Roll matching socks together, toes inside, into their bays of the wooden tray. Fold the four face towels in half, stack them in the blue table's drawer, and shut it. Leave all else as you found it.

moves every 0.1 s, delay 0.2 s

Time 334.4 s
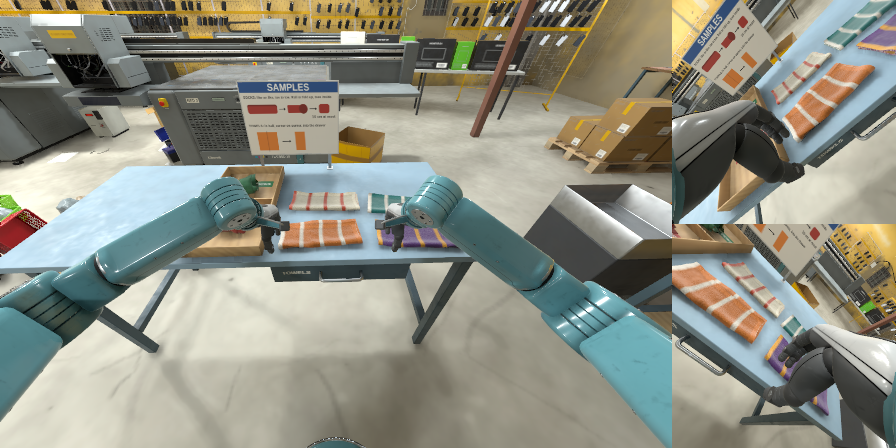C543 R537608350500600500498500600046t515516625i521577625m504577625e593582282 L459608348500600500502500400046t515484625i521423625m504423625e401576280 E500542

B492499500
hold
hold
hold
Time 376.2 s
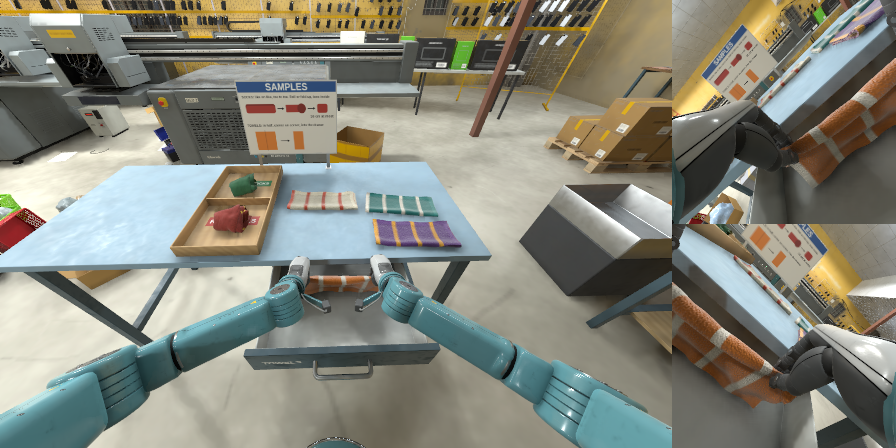C543 R529647347499594534496466594002t515534625i521551626m505551627e588604263 L476647345499594534503534406001t515466625i521450625m504450625e416602267 E500542

R501507482496500500500e505501493 L500507482496500500500
R500508482496500500500e504502493 L500508483495500500500
R500509484495500500500 L500509484495500500500
R500512485494500500500 L501511485494500500500
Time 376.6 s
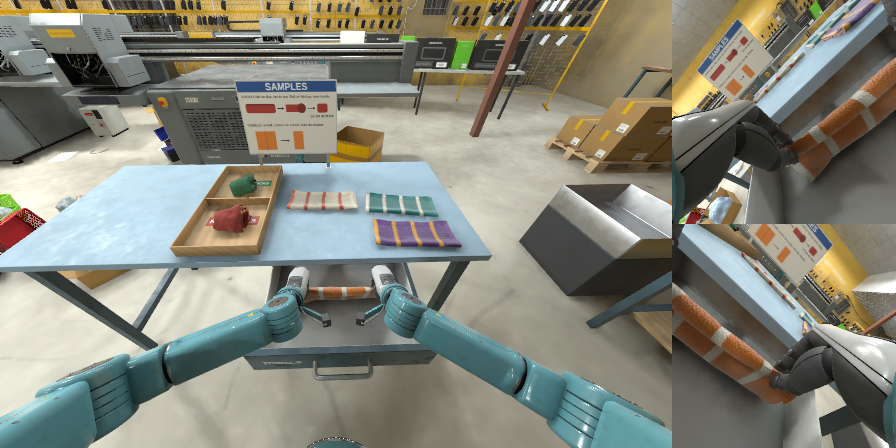C543 R529650339499596529496471596002t515534625i521551626m505551627e591605260 L476650337499596529503529404001t515466625i521450625m504450625e413603264 E500542

R500513486493500500500 L501512486494500500500
R501513487493500500500 L500513487493500500500
R501513488494500500500 L500514488493500500500
R500514488494500499500 L500515489494500500500
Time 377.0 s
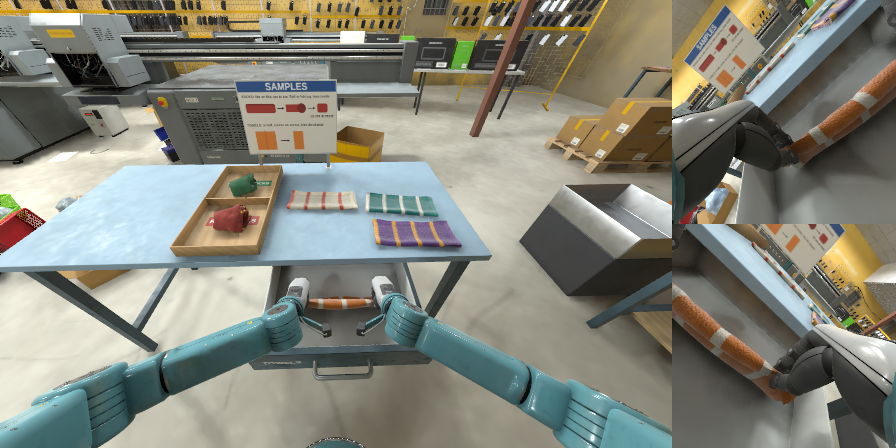C543 R529655332499598521496479598002t515533625i521551626m505550626e592606257 L477655330499598521504521402001t515466625i521450625m504450625e413604262 E500542

R500515489494500499500 L500515489495500500500
R500514492495500500500 L500514491495500500500
R500511494496500500500i497475487 L501510494496500500500
R500506497497500500500 L501506497497500500500
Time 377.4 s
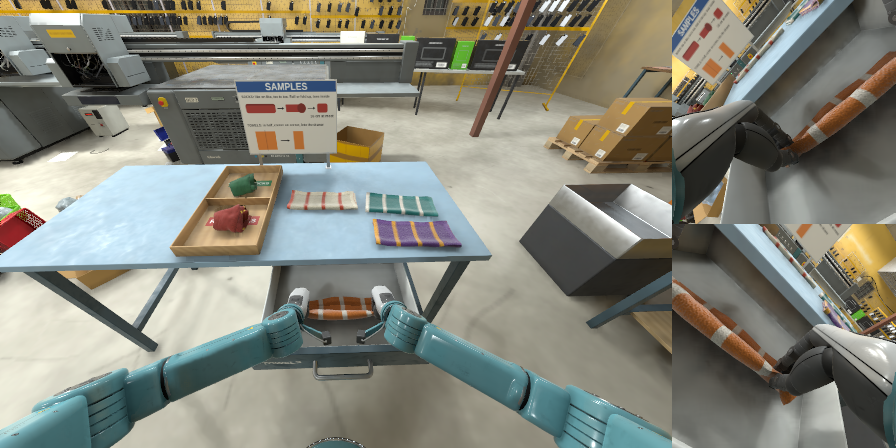C543 R530661327500599512496488599002t515533626i521550626m505550626e591607256 L477661325499599512504512401001t515466625i521451625m504450625e413606260 E500542

R500503499 L500504498
R500501500
hold
hold
